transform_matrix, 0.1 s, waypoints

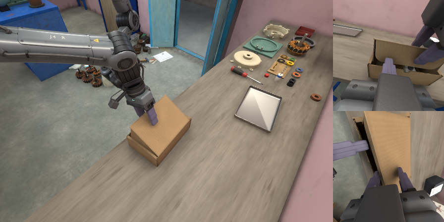R 530 -26 902, 35 1 -94, 94 2 35, 51. L 488 56 869, 97 2 -23, 2 -100 0, 0. Base. Camera 814 -288 1409, -39 51 -77, 78 62 2
right matrix: -0.020 0.938 0.346 0.530 1.000 0.018 0.008 -0.026 0.002 0.346 -0.938 0.902; gripper: 0.051
left matrix: 0.227 0.023 0.974 0.488 0.006 -1.000 0.022 0.056 0.974 0.001 -0.227 0.869; gripper: 0.000
base: 0.000 0.000 0.000

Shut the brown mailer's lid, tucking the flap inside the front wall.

right matrix: -0.011 0.940 0.341 0.525 1.000 0.010 0.005 -0.027 0.002 0.341 -0.940 0.894; gripper: 0.050
left matrix: 0.236 0.008 0.972 0.485 0.001 -1.000 0.008 0.056 0.972 -0.001 -0.236 0.865
base: 0.000 0.000 0.001
